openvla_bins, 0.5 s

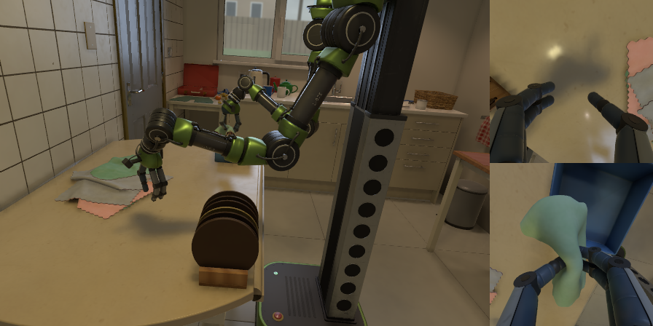R -74 -160 1488, -6 93 37, 95 -6 32, 8, tips 0 -11 145, 12 14 146, -12 14 146. L -290 88 934, -7 93 36, -72 -30 62, 50, tips 0 34 145, 12 -33 147, -12 -33 147. Base. Camera 1342, 6 -93 -36

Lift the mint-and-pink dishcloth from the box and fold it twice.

103 158 63 131 68 104 0 128 128 128 128 128 128 128 128 128 128 128 128 128 128 128 101 128 128 128 128 128 128 128 128 128 128 128 128
